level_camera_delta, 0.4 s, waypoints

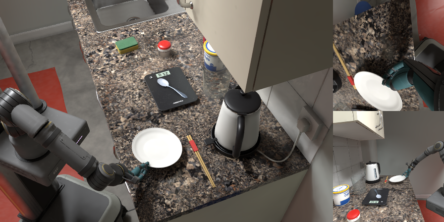R -107 1001 615, 63 18 76, -12 98 -13, 0, tips 13 36 104, 19 46 104, 4 50 104. Camera 1055, -3 76 65, 100 4 0

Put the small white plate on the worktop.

R523513449483516517500t506526485i497486493m500491496
